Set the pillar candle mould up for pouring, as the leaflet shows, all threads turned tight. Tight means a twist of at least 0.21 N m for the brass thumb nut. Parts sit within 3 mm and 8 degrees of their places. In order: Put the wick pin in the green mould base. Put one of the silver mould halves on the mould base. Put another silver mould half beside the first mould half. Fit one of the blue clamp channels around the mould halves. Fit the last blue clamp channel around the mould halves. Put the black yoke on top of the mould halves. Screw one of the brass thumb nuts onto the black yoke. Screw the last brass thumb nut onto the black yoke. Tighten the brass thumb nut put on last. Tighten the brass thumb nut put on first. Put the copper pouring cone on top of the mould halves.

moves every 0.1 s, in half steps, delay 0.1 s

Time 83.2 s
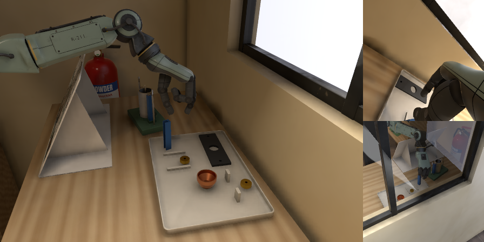C530 R499588426502599485599496488015t520532648i521581650m508553590r487548580e391536397

R485498493504554499500
R485498493504552501500
R485498493502546501500
R485500493502542501500
R483498493506554502500
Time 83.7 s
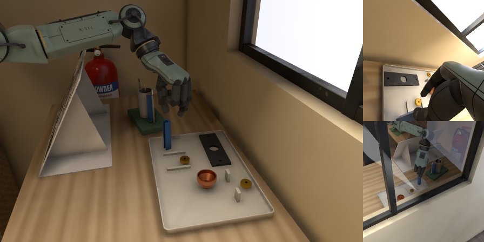C530 R495588425497599490582497443015t520532648i521581650m508553590r487548580e395532402

R480498492508570500500
R483504493504554499500
R492514498499522502500
R498512499499504502500
R500504500
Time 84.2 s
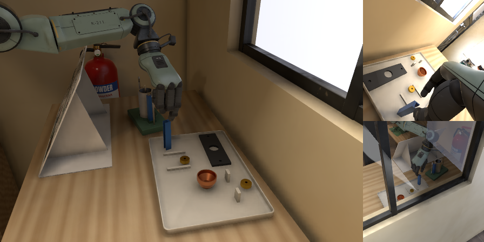C530 R491589423495600496552500415015t520532648i521581650m508553590r487548580e400526406

hold
hold
R500508500500502500500
R501516498500504500500
R501524498
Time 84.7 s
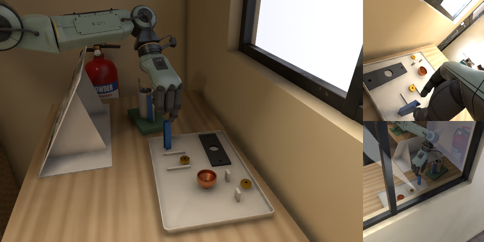C530 R491591423494600497551500414015t520532648i521581650m508553590r487548580e401525407

R500528500
R500524500
R500514500
hold
hold
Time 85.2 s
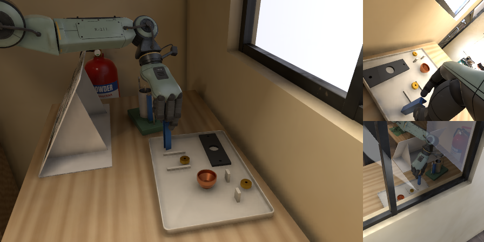C530 R491597423494600496551500414015t520532648i521581650m508553590r487548580e402525407

R500500500
hold
Rt500501500i500498500
Rt499504500i500495500
Ri500494500
Rt500504500i501494500
Rt500504500i500494500
